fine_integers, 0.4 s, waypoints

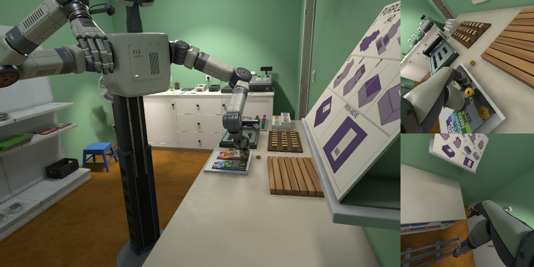R 457 -326 524, 0 0 -100, 100 0 0, 96, tips 15 -12 123, 21 106 124, 4 106 125, -13 107 122, -28 104 102. L 427 309 69, 0 0 -100, 40 -92 0, 18, tips 15 -31 124, 23 -63 125, 6 -64 125, -10 -42 56, -22 -42 51. Base. Camera 1233 -605 559, -74 60 -29, 64 77 -5
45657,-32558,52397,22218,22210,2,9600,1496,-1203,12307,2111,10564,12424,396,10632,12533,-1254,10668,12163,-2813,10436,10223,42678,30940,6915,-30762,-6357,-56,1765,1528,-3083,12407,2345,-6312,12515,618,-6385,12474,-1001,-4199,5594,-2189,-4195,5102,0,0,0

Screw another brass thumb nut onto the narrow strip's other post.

45638,-32575,52397,22220,22210,10,9600,1492,-1200,12307,2112,10562,12425,393,10631,12533,-1256,10666,12164,-2814,10434,10224,42751,30841,6440,-30761,-6356,-59,342,1637,-4463,12013,2241,-5707,12327,607,-5822,12252,-1011,-4216,5561,-2122,-4120,5168,-9,13,0
